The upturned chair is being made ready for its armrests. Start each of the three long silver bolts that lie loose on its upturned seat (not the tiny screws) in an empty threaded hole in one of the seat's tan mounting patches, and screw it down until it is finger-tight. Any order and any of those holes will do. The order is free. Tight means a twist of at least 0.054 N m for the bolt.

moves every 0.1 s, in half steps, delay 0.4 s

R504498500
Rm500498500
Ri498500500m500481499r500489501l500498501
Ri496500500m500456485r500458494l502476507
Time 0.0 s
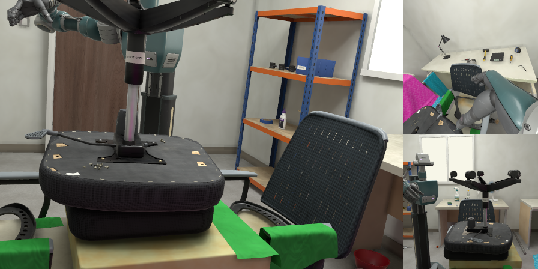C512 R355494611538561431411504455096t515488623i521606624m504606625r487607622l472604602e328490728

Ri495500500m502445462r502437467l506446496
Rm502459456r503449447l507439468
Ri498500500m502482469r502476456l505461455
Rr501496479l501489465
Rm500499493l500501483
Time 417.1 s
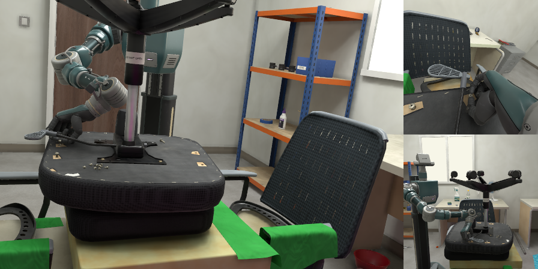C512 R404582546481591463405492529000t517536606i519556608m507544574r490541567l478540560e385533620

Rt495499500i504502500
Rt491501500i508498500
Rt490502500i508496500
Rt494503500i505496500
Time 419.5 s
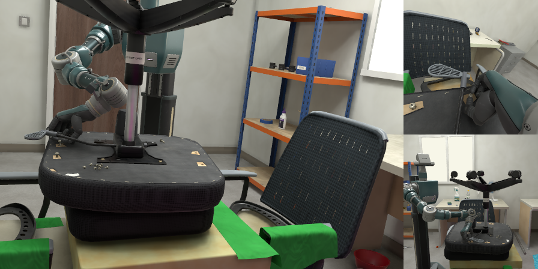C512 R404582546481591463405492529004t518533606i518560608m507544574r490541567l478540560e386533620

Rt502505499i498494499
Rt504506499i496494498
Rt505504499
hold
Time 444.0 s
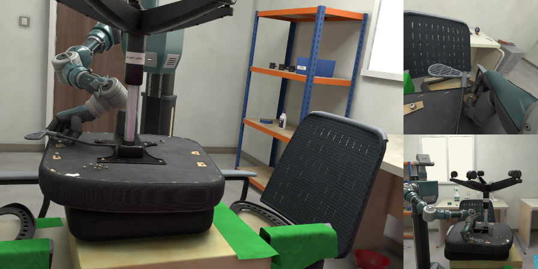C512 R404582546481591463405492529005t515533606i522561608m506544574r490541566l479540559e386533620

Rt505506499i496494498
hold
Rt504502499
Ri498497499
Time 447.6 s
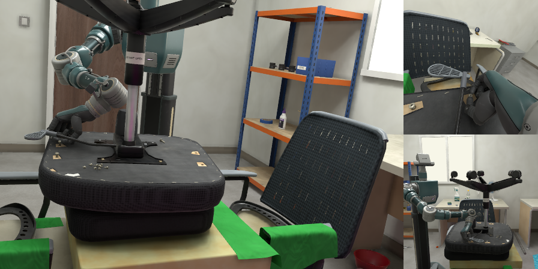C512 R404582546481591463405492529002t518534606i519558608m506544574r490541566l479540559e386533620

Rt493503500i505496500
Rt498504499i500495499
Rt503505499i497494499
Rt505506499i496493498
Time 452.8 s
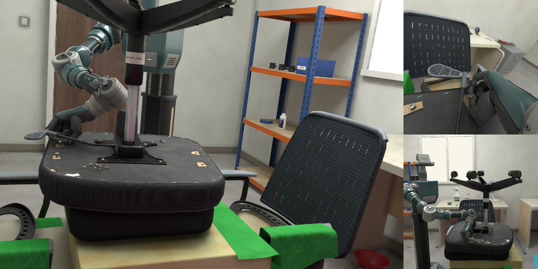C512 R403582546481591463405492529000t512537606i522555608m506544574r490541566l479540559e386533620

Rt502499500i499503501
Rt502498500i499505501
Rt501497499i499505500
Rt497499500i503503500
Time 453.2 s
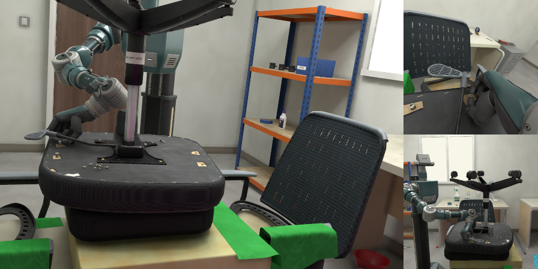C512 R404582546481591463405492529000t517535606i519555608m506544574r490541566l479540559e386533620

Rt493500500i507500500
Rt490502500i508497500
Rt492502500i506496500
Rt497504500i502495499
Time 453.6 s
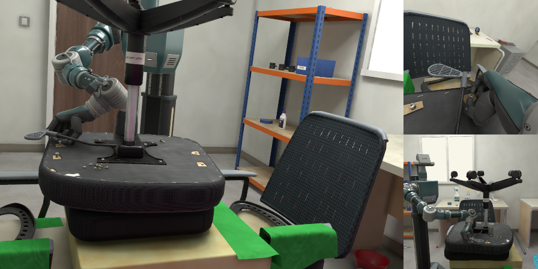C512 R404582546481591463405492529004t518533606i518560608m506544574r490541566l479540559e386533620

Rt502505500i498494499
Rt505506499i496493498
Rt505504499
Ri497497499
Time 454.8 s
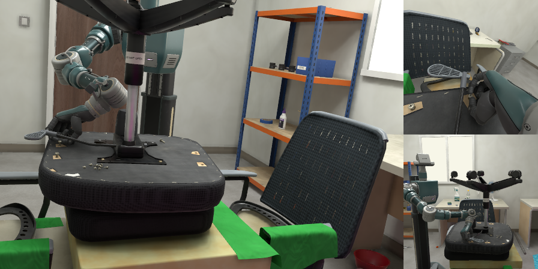C512 R403582546481591463405492529000t512537606i522555608m506544574r490541566l479540559e386533620

Rt503498500i499505500
Rt502497500i499505500
Rt499498500i501503500
R501498503t494499500i505501500
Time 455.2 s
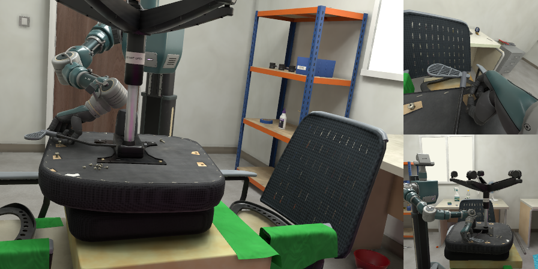C512 R404582546481591463405492529000t516536606i519555608m506544574r490541566l479540559e386533620

Rt491501500i509498500
Rt491502500i508497500
Rt495503500i504495500
Rt500505500i499494499
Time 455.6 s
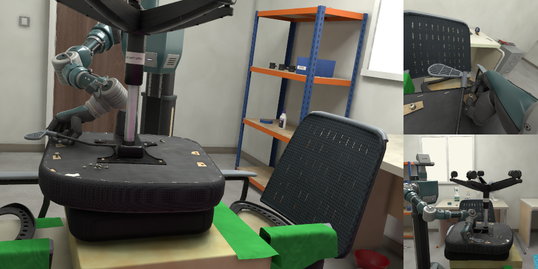C512 R403582546481591463405492529005t517533606i519560608m506544574r490541566l479540559e386533620

Rt504506499i496493498
Rt505505499
Rt504503499i497497499
Rt504502499
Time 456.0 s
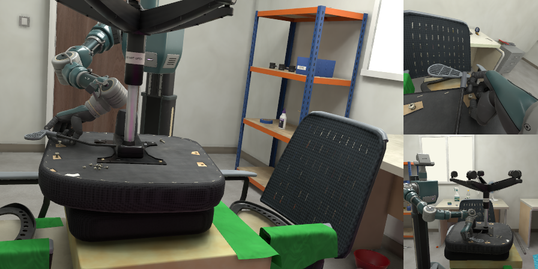C512 R404582546481591463405492529000t508535606i527556608m506544574r490541566l479540559e386533620

Rt504502499
Rt505502498i497498498
Rt506502498i497498498
Ri497498498
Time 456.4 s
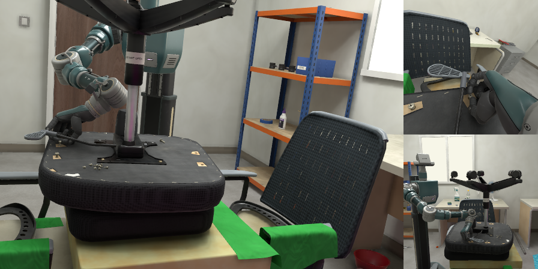C512 R404582546481591463405492529000t511538606i524554608m506544574r490541566l479540559e386533620

Rt506503498i498497498
hold
Rt503499500i498501500
Rt503498500i499503500
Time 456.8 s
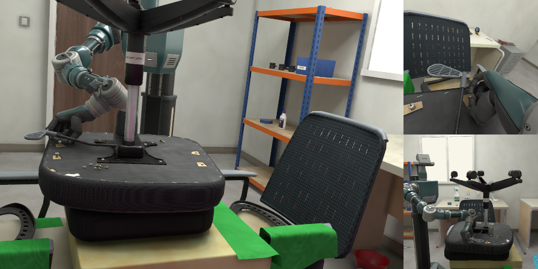C512 R404582546481591463405492529000t514536606i521555608m506544574r490541566l479540559e386533620

Rt502497500i499506500
R502496501t500498500i500504500
Rt496499500i504502500
Rt492501500i507499500
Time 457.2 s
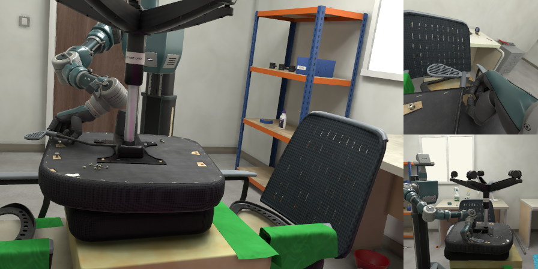C512 R404582546481591463405492529000t517535606i519556608m506544574r490541566l479540559e386533620

Rt490502500i508497500
Rt493503500i505496500
Rt498504500i501495500
Rt503506499i497494499
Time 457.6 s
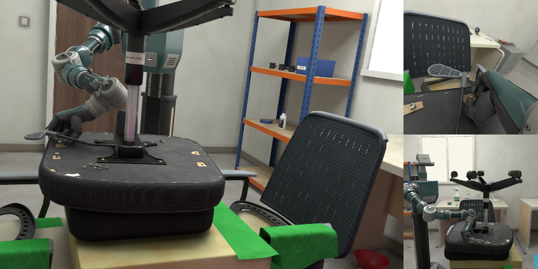C512 R404582546481591463405492529005t516533606i521560608m506544574r490541566l479540559e386533620

Rt505506498i496494498
Rt504504499
Rt504502500i498497499
Ri498498499
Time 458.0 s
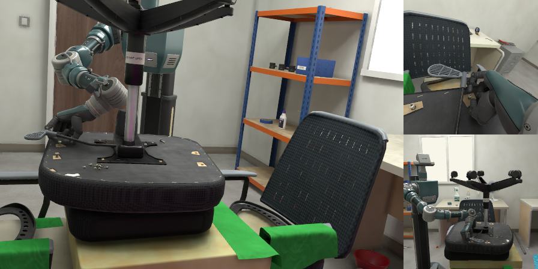C512 R404582546481591463405492529000t508536606i527556608m506544574r490541566l479540559e386533620

Rt504501499i497498499
Rt505501498i497498498
Rt506502498i497498498
hold
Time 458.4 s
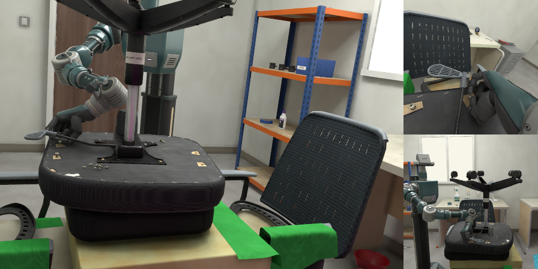C512 R404582546481591463405492529000t511539606i524554608m506544574r490541566l479540559e386533620

Rt505503498i498497499
Ri499497499
Rt503498500i499502501
Rt502497500i499505501
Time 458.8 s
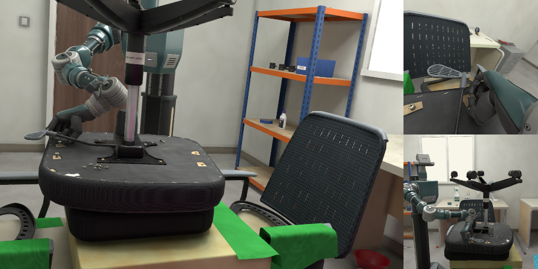C512 R404582546481591463405492529000t515536606i520555608m506544574r490541566l479540559e386533620

Rt501497500i499505500
Rt498498500i502504500
R501498503t493500500i506500500
Rt491501500i509498500
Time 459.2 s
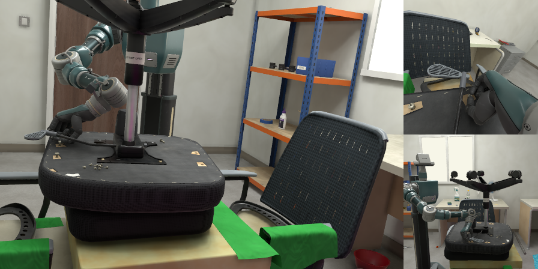C512 R404582546481591463405492529001t518534606i518557608m506544574r490541566l479540559e386533620

Rt491502500i507496500
Rt496503500i503496499
Rt501505500i498494499
Rt505507499i496493498
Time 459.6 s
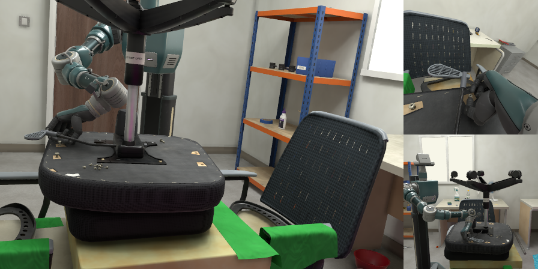C512 R404582546481591463405492529004t514533606i522560608m506544574r490541566l479540559e386533620

Rt505505499
Ri498497499
Rt504502499i498498499
Rt504501499i497498499
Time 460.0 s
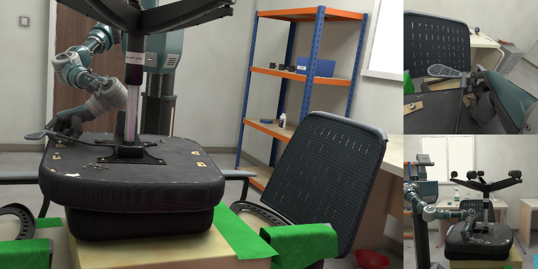C512 R404582546481591463405492529000t509537606i526554607m506544574r490541566l479540559e386533620

Rt505501499i497498499
Rt505502499i496498499
Rt506502498
hold
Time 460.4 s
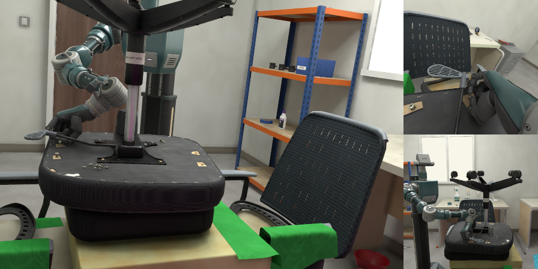C512 R404582546481591463405492529000t512538606i524553608m506544574r490541566l479540559e385533620

Rt505503498i499498499
Rt503499500i499502501
Rt503498500i499505501
Rt502497500i499506500
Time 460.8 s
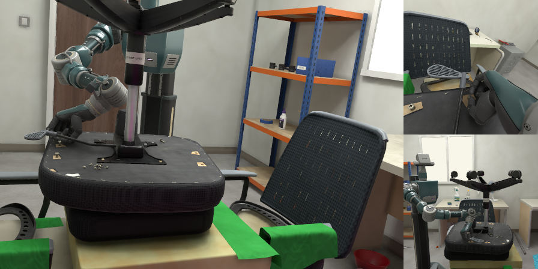C512 R403582546481591463405492529000t515536607i520555608m506544574r490541566l479540559e385533620

Rt500498500i501504500
R501498503t495499500i504501500
Rt491501500i507498500
Rt490502500i508497500
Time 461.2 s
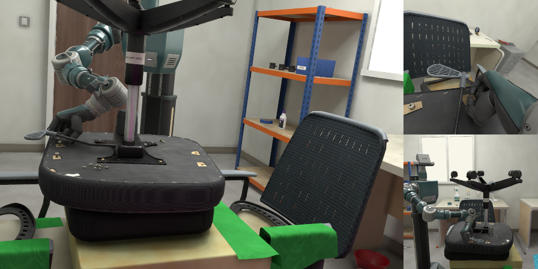C512 R404582546481591463405492529002t518534606i519558609m506544574r490541566l479540559e386533620

Rt494503500i505496500
Rt500504499i501495499
Rt504506499i497494498
Rt505506499i496494498
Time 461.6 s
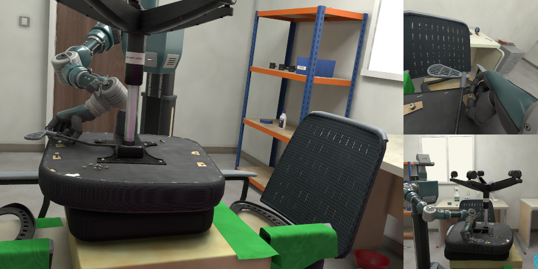C512 R404582546481591463405492529003t512533606i524559608m506544574r490541566l479540559e385533620

Rt504503500
Ri497498499
Rt503501499
R502500501t504501499
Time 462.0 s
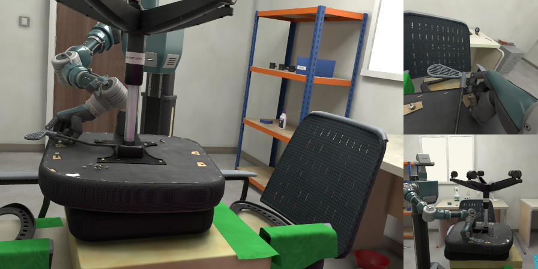C512 R404582546481591463405492529000t510538606i526553607m506544574r490541566l479540559e385533620

Rt505502498i498498498
Ri497498499
Rt505502499
Ri498498499
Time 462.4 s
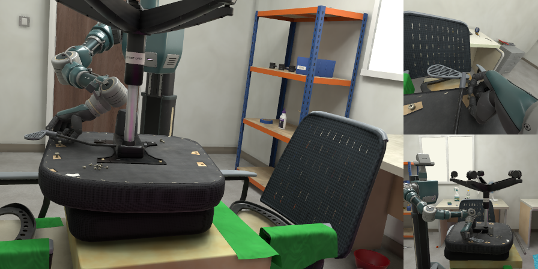C512 R404582546481591463405492529000t512538606i523554608m506544574r490541566l479540559e385533620

Rt505503498
Rt503498500i499503501
Rt502497499i500506500
Rt501497500i501506501
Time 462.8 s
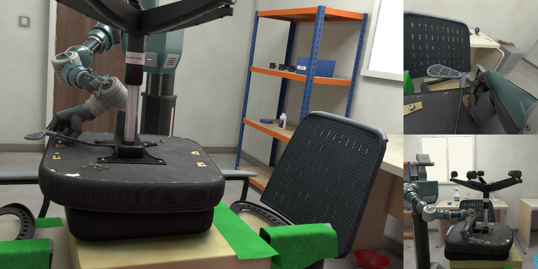C512 R404582546481591463405492529000t515536607i520555607m506544574r490541566l479540559e385533620

Rt497498500i503503500
Rt494500500i506499500
Rt491501500i507497500
Rt493502500i505496500
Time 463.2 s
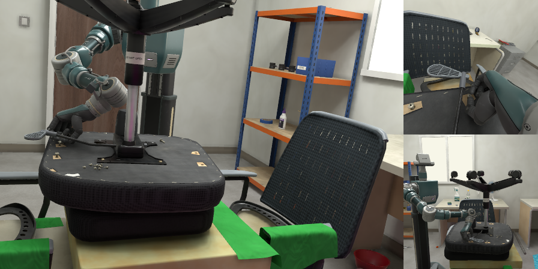C512 R404582546481591463405492529002t517534606i519559608m506544574r490541566l479540559e386533620

Rt498503500i502496500
Rt503505499i498494499
Rt505506499i496494498
Rt504504499
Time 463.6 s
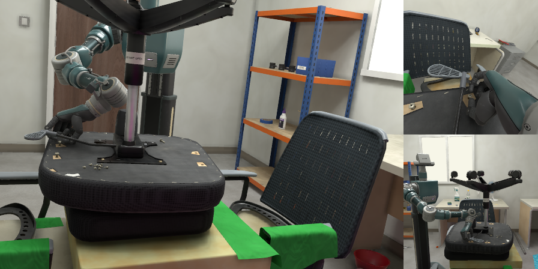C512 R404582546481591463405492529002t509534606i526558608m506544574r490541566l479540559e386533620

hold
Rt503502500
Ri498497499
Ri498498499
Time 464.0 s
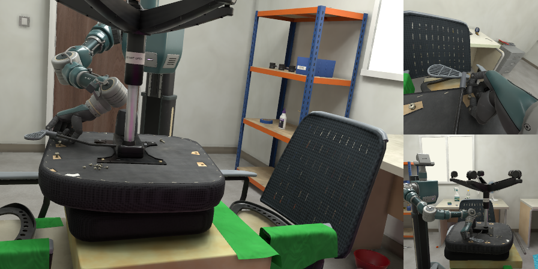C512 R404582546481591463405492529000t511539606i525553607m506544574r490541566l479540559e385533620

Rt503502499
Ri498497498
Ri498497498
Rt503502499
Rt502502498i499497498
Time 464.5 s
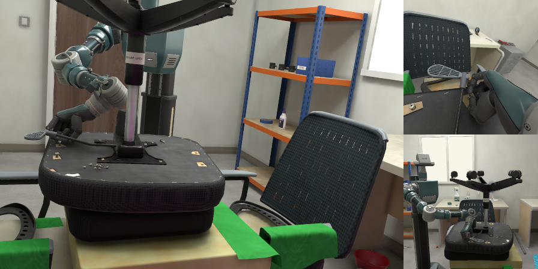C512 R404582546481591463405492529000t512539606i524554608m506544574r490541566l479540559e385533620

Rt500499499i501500499
Rt498497500i502504500
Rt498497500i502505500
Rt500497500i500505500
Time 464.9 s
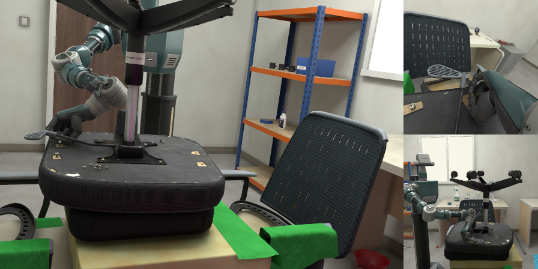C512 R404582546481591463405492529000t513537606i523554608m506544574r490541566l479540559e385533620

Rt503498500i497503500
Rt505498500i495502500
Rt505499500i495501500
Rt499500500i501500500
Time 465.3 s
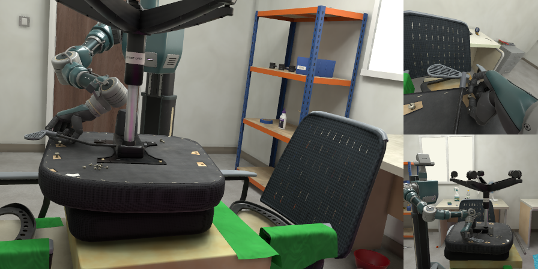C512 R404582546481591463405492529002t511534606i524559608m506544574r490541566l479540559e385533620

Rt500499500i499501500l500499500
Rt501498500i498502500
hold
R500502500t502499501
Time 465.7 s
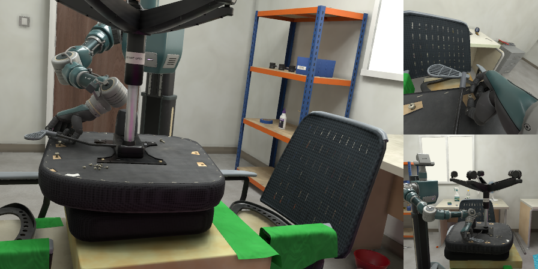C512 R404582546481591463405492529005t516533606i519561608m506544574r490541566l479540559e386533620

R501506498
R503506499
hold
hold
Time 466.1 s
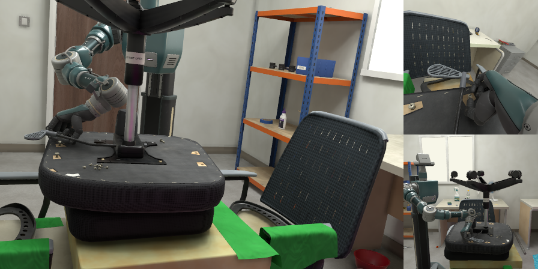C512 R404582546481591463405492529007t517531606i518563608m506544574r490540566l478539559e386533620

hold
Rt500505500i501495500
hold
Ri500495500
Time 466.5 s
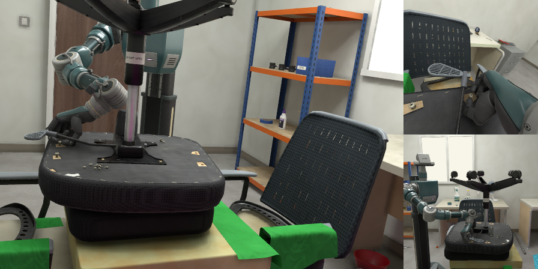C512 R404583545481591463405492529007t518531607i518563608m506544574r490540566l478539559e386533620

Rt500499500i500495500
Rt500497499i500499499
Rt500500498i500498498m500500499r500500498l501500499
Rm500500497r500500497l501500497
Rt500503499i500497499
Rm500500497r500500497l500500497
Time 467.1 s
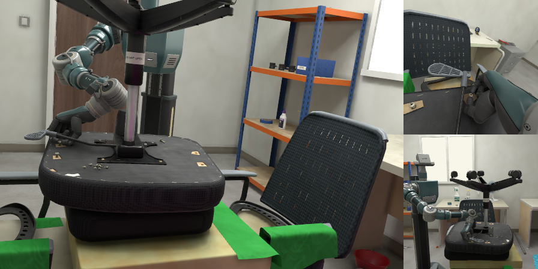C512 R404583546481591463405492529002t517533606i518557608m506544574r490540566l478539559e386533620

Rm500500497r500500497
Ri501497499m500500497l500501498
Rt501502499m500500497r499501498
Rl500501499
Ri500496498r500501498l500501499
hold
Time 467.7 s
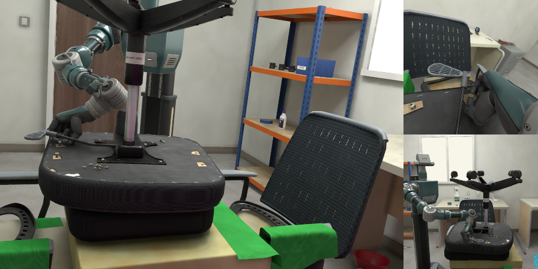C512 R404583546481591463405492529000t517535606i519557608m506544568r490541561l479540555e386533620

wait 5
Ri500500499m500500501r500500501l500500501
Rt500498500i500504500m500500502r500500502l500500502
Rt499498500i501505500m500500503r500499503
Rt496498500i504503500m500500503l500499502
Rt493500500i507499500m500500503r500500502l501499502
Rt491501500i508497500r500500502
Rt494502500i505496500m500500502l500500502
Rt498503500i501495500
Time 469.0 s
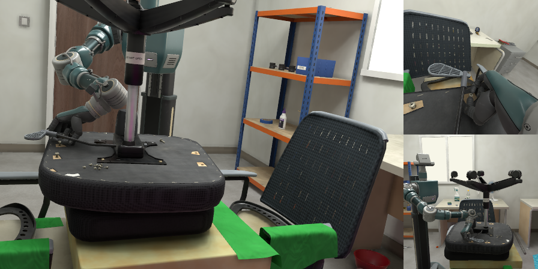C512 R404583545481591463405492529004t517533605i520561608m506544570r490541562l478541556e386533620

Rt502505499i497494499r500500501
Rt504506499i496494498m500500501r500500501
Rt505504499
Rr500500501
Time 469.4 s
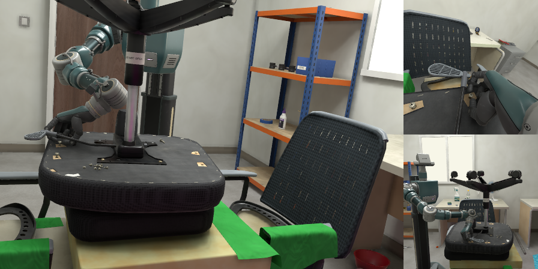C512 R404583545481591463405492529001t509535605i527557608m506544572r490541564l479540558e386533620

Ri498497498
Rt504502499i497497498l501500501
Rt505501499i496497498m500501501
Rt505502499i496497498
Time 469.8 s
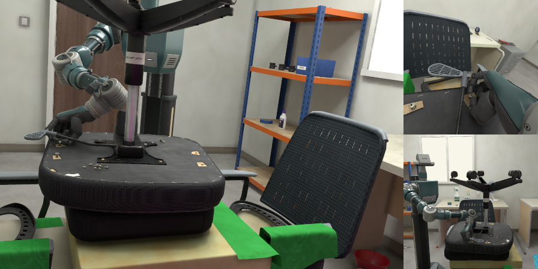C512 R404583546481591463405492529000t512538605i525554608m506544573r490541565l478540558e386533620

Rt506502498i497497498
hold
Rt505503499
Rt503498500i499501500
